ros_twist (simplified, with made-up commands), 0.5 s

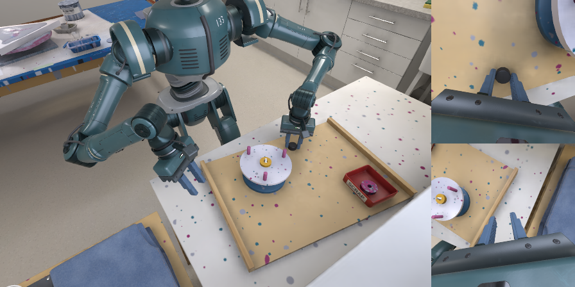R 454 -236 197, 35 24 -91, 54 -84 -1, 31. L 388 195 31, 0 0 -100, -72 -70 0, 32. Base. Camera 809 -357 722, -62 33 -72, 52 85 -6

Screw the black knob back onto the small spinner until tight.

right_twist: {linear: {x: 0.000, y: 0.000, z: 0.000}, angular: {x: 0.00, y: 0.00, z: 0.00}}
right_gripper: {position: 0.031}
left_twist: {linear: {x: 0.000, y: -0.001, z: 0.080}, angular: {x: 0.00, y: 0.00, z: 0.01}}
left_gripper: {position: 0.020}
cmd_vel: {linear: {x: 0.000, y: 0.000}, angular: {z: 0.000}}
